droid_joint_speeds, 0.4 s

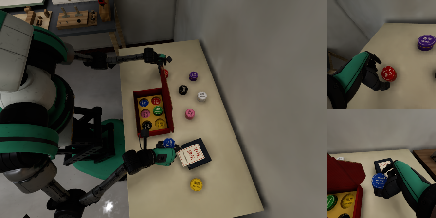R joints 12 36 1 126 35 -74 59, 516 -232 151, 25 52 -82, 90 -43 0, 33, tips 15 14 124, 15 78 125, 7 45 62, -10 42 56, -22 41 51. L joints 39 23 -24 95 -2 -101 78, 586 269 73, 12 -9 -99, -49 -87 1, 45, tips 15 -6 124, 15 -88 125, 6 -44 74, -10 -40 66, -22 -39 59. Torso joints 237. Base. Camera 455 -387 854, 9 43 -90, 98 -19 1

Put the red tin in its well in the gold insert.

[-0.03, -0.09, -0.40, 0.18, 0.04, 0.08, -0.20, 0.81, 0.000, 0.000, 0.000, 0.000, 0.000, 0.000, 0.000, 0.000, 0.000, 0.000, 0.000, 0.000, 0.000, 0.000, 0.000, 0.00, 0.00, -0.01, -0.01, -0.01, 0.01, 0.00, 0.53, 0.000, 0.000, 0.000, 0.000, 0.000, 0.000, 0.000, 0.000, 0.000, 0.000, 0.000, 0.000, 0.000, 0.000, 0.000, 0.000, 0.000, 0.000, 0.000]
